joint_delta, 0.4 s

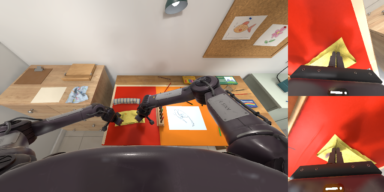R joints 72 7 -124 80 -40 -17 113, 417 29 775, 14 16 -98, -75 66 0, 2. L joints 37 53 -80 99 -45 -32 80, 391 195 774, 16 -12 -98, 59 81 0, 2. Torso joints 830. Base. Head 0 56. Camera 127 2 1529, 56 0 -83, 0 -100 0

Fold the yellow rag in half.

R496500498501500495500498 L491506496509512495496498 B500500500 E499500
